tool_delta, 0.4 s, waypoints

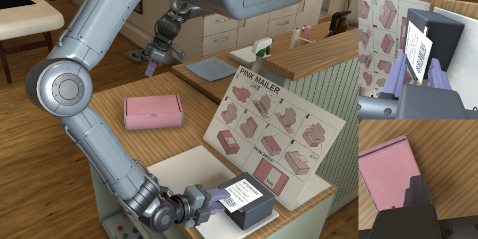R -113 621 1238, -39 91 11, 5 -10 99, 0. L 117 700 652, 79 34 51, -28 94 -18, 34. Base. Camera 801, 0 56 83, 100 -1 0

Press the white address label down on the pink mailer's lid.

R501500500500500500500 L500500508500499499500 B500500500
